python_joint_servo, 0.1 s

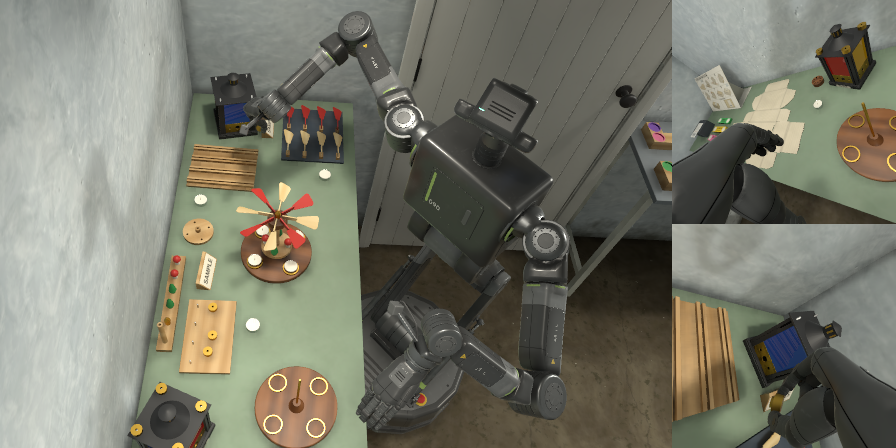R joints 70 116 -97 113 48 -79 96, 127 -669 155, -26 -3 -97, 2 -100 2, 9, tips 16 29 124, 16 62 125, 7 45 63, -10 43 56, -22 42 51. L joints 56 40 -37 116 44 -102 46, 483 203 287, 0 0 -100, -100 0 0, 96, tips 15 12 123, 21 -106 124, 4 -106 125, -13 -107 122, -28 -104 102. Torso joints 363. Base. Camera 939 374 1521, -45 -37 -81, -74 67 10
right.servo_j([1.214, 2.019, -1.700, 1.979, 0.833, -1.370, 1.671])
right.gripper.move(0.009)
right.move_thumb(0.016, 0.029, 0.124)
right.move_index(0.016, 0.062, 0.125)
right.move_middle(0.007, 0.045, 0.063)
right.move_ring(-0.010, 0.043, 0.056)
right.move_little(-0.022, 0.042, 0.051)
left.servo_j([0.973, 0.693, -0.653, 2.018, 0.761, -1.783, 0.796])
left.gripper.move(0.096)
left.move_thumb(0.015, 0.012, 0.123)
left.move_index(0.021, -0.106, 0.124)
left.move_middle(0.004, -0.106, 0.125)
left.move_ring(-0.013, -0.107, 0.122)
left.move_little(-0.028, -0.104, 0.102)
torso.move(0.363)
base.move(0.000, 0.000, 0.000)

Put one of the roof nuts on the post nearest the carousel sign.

right.servo_j([1.165, 1.988, -1.630, 1.894, 0.836, -1.446, 1.487])
right.gripper.move(0.000)
right.move_thumb(0.016, 0.041, 0.120)
right.move_index(0.017, 0.050, 0.121)
right.move_middle(0.007, 0.044, 0.063)
